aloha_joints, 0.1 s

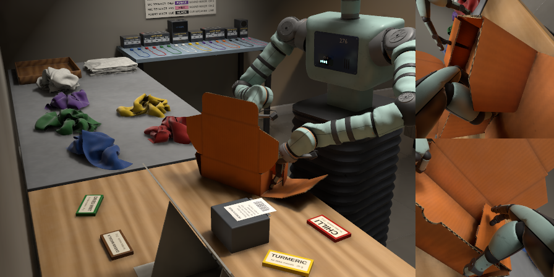R joints 31 31 -46 115 27 -94 85, 471 -95 71, 23 0 -97, 97 9 23, 81, tips 8 -4 104, 21 111 92, 4 90 104. L joints 58 47 -77 92 69 -31 -14, 506 92 15, 35 3 -94, -18 98 -4, 0, tips 12 -22 104, 17 -32 101, 4 -31 101. Torso joints 281. Base. Camera 1447 1009 686, -57 -74 -37, -79 62 -2
[1.012, 0.824, -1.339, 1.612, 1.198, -0.539, -0.244, 0.00, 0.012, -0.022, 0.104, 0.017, -0.032, 0.101, 0.004, -0.031, 0.101, 0.535, 0.537, -0.807, 2.013, 0.465, -1.633, 1.475, 1.00, 0.008, -0.004, 0.104, 0.021, 0.111, 0.092, 0.004, 0.090, 0.104, 0.281, 0.000, 0.000, 0.000]

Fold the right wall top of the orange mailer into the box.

[1.008, 0.818, -1.345, 1.598, 1.206, -0.522, -0.265, 0.00, 0.016, -0.048, 0.094, 0.014, -0.016, 0.091, 0.006, -0.019, 0.091, 0.585, 0.698, -0.856, 2.023, 0.548, -1.386, 1.286, 1.00, 0.007, -0.004, 0.105, 0.021, 0.111, 0.092, 0.004, 0.087, 0.105, 0.281, 0.000, 0.000, 0.000]
